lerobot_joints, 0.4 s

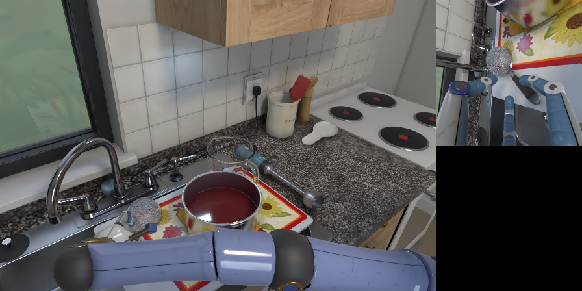R joints -15 63 -11 36 -41 87 -81, 706 -63 265, 7 -78 -63, -5 62 -78, 44, tips 0 -32 147, 25 14 147, -25 14 147. Torso joints 493. Camera 432 411 856, 11 -83 -54, -99 -14 1
{"j1.pos": -15.3, "j2.pos": 63.3, "j3.pos": -11.4, "j4.pos": 35.6, "j5.pos": -40.9, "j6.pos": 87.4, "j7.pos": -81.1, "grip.pos": 31, "thumb_x.pos": 0.0, "thumb_y.pos": -32.3, "thumb_z.pos": 146.6, "index_x.pos": 24.8, "index_y.pos": 14.3, "index_z.pos": 146.6, "middle_x.pos": -24.8, "middle_y.pos": 14.2, "middle_z.pos": 146.6, "t1.pos": 493.3}

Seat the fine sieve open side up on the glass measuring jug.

{"j1.pos": -16.4, "j2.pos": 67.6, "j3.pos": -13.8, "j4.pos": 34.3, "j5.pos": -43.8, "j6.pos": 86.3, "j7.pos": -78.6, "grip.pos": 22, "thumb_x.pos": 0.0, "thumb_y.pos": -28.5, "thumb_z.pos": 146.1, "index_x.pos": 24.5, "index_y.pos": 14.2, "index_z.pos": 146.5, "middle_x.pos": -24.1, "middle_y.pos": 14.1, "middle_z.pos": 146.6, "t1.pos": 493.3}
